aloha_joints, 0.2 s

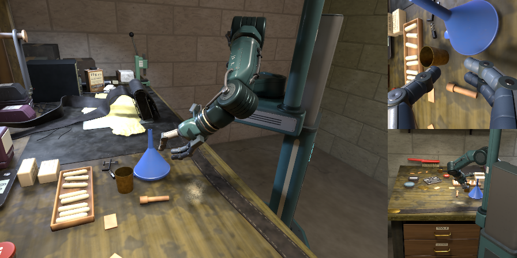R joints -62 -46 51 79 -49 68 -90, 160 535 114, 70 12 -71, -47 -67 -58, 26, tips 0 -20 122, 10 20 123, -10 20 123. Torso joints 653. Camera -163 968 414, 46 -79 -40, -85 -52 4
[-1.079, -0.807, 0.887, 1.385, -0.862, 1.179, -1.572, 0.24, 0.000, -0.020, 0.122, 0.010, 0.020, 0.123, -0.010, 0.020, 0.123, 0.653]

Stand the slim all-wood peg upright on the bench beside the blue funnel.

[-1.074, -0.791, 0.897, 1.345, -0.811, 1.140, -1.470, 0.24, 0.000, -0.020, 0.122, 0.010, 0.020, 0.123, -0.010, 0.020, 0.123, 0.653]
